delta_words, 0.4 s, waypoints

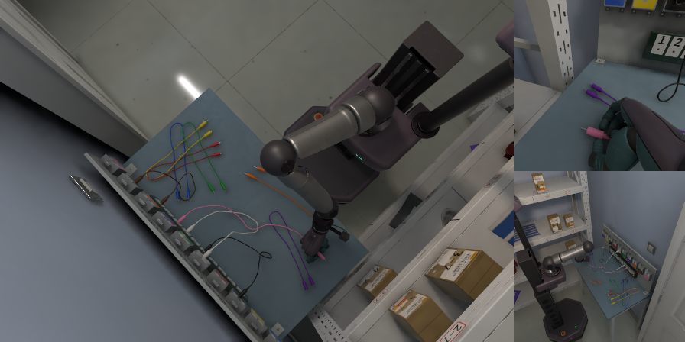R 232 1500 -83, 35 86 -38, -74 0 -68, 8, tips 17 31 106, 18 64 108, 7 43 74, -10 40 66, -22 39 60. Base. Camera 1497, 0 99 15, 100 0 0

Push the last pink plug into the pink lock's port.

R down 1 close 7t501505500i500494500m500500500r500500500l500500500 B500500500
